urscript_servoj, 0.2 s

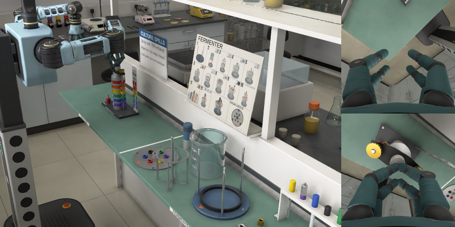R joints 94 5 -87 77 -88 93 -47, 465 54 268, 1 1 -100, 50 -87 0, 0, tips 19 -4 130, 19 7 130, -19 5 131, -19 -5 131. L joints 125 82 -109 127 -77 100 -93, 356 313 311, -1 1 -100, -74 -67 0, 36, tips 18 26 131, 19 -26 131, -19 -25 131, -19 25 131. Torso joints 757. Base. Camera -371 -1920 925, 47 79 -41, 86 -51 0
servoj([1.6394, 0.0816, -1.5179, 1.3501, -1.5294, 1.6304, -0.8195]) # right
rq_move(255) # right
set_thumb([0.019, -0.004, 0.130]) # right
set_index([0.019, 0.007, 0.130]) # right
set_middle([-0.019, 0.005, 0.131]) # right
set_ring([-0.019, -0.005, 0.131]) # right
servoj([2.1869, 1.4369, -1.9087, 2.2228, -1.3385, 1.7498, -1.6147]) # left
rq_move(173) # left
set_thumb([0.018, 0.026, 0.131]) # left
set_index([0.019, -0.026, 0.131]) # left
set_middle([-0.019, -0.025, 0.131]) # left
set_ring([-0.019, 0.025, 0.131]) # left
set_torso([0.757])
set_base([0.000, 0.000, 0.0000])

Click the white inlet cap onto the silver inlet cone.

servoj([1.6172, 0.0692, -1.5352, 1.3291, -1.5384, 1.6155, -0.8316]) # right
set_thumb([0.019, 0.020, 0.114]) # right
set_index([0.019, -0.028, 0.104]) # right
set_middle([-0.019, -0.029, 0.103]) # right
set_ring([-0.019, 0.030, 0.103]) # right
servoj([2.1845, 1.4324, -1.9104, 2.2117, -1.3391, 1.7483, -1.6219]) # left
set_index([0.019, -0.027, 0.131]) # left
set_middle([-0.019, -0.026, 0.131]) # left
set_ring([-0.019, 0.026, 0.131]) # left
set_torso([0.756])
